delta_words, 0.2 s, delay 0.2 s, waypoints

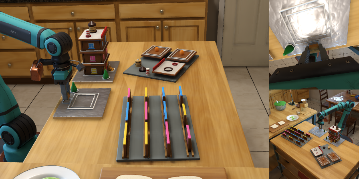R -321 690 1346, 0 100 0, -9 0 -100, 32. Base. Camera 1597, -2 45 89, 100 5 0

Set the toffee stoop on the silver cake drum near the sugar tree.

R right 1 down 5 away 1 close 2 B501499500
